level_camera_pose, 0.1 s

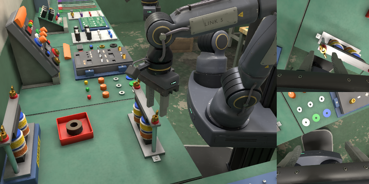R 43 370 1017, 0 100 0, 2 0 100, 110. L 51 419 565, 1 100 0, -61 0 79, 44. Base. Camera 604, 0 55 84, 100 0 0
R511593504500600500502500600110 L513605391501600500439500579044 B500500500

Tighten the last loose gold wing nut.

L518596393501600500445500583044
